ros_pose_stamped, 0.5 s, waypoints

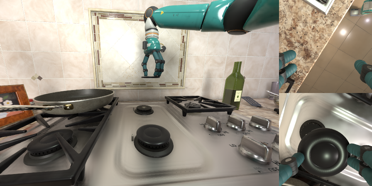R 536 -343 202, 0 -1 -100, -100 0 0, 66, tips 0 -42 146, 12 41 147, -12 42 147. L 447 322 221, 0 0 -100, -100 0 0, 90, tips 0 54 146, 12 -53 147, -12 -53 147. Base. Head -33 10. Camera 187 -49 188, 82 -54 -18, -55 -84 0
right_pose: {position: {x: 0.5360, y: -0.3430, z: 0.2015}, orientation: {x: 0.706, y: -0.708, z: 0.002, w: 0.003}}
right_gripper: {position: 0.0662}
right_thumb: {thumb_x: 0.0000, thumb_y: -0.0420, thumb_z: 0.1455}
right_index: {index_x: 0.0115, index_y: 0.0409, index_z: 0.1465}
right_middle: {middle_x: -0.0115, middle_y: 0.0416, middle_z: 0.1465}
left_pose: {position: {x: 0.4467, y: 0.3219, z: 0.2208}, orientation: {x: 0.708, y: -0.706, z: 0.002, w: 0.000}}
left_gripper: {position: 0.0900}
left_thumb: {thumb_x: 0.0000, thumb_y: 0.0540, thumb_z: 0.1456}
left_index: {index_x: 0.0115, index_y: -0.0531, index_z: 0.1469}
left_middle: {middle_x: -0.0115, middle_y: -0.0531, middle_z: 0.1469}
base: {forward: 0.0000, left: 0.0000, turn_left: 0.000}
head: {pan: -0.577, tilt: 0.181}

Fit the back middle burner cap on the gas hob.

right_pose: {position: {x: 0.5349, y: -0.3450, z: 0.2021}, orientation: {x: 0.706, y: -0.708, z: 0.002, w: 0.001}}
right_gripper: {position: 0.0508}
right_thumb: {thumb_x: 0.0000, thumb_y: -0.0194, thumb_z: 0.1414}
right_index: {index_x: 0.0115, index_y: 0.0211, index_z: 0.1435}
right_middle: {middle_x: -0.0115, middle_y: 0.0217, middle_z: 0.1434}
left_pose: {position: {x: 0.4457, y: 0.3200, z: 0.2219}, orientation: {x: 0.708, y: -0.706, z: 0.001, w: -0.001}}
left_gripper: {position: 0.0907}
left_thumb: {thumb_x: 0.0000, thumb_y: 0.0548, thumb_z: 0.1455}
left_index: {index_x: 0.0115, index_y: -0.0528, index_z: 0.1467}
left_middle: {middle_x: -0.0115, middle_y: -0.0528, middle_z: 0.1468}
base: {forward: 0.0019, left: 0.0067, turn_left: 0.017}
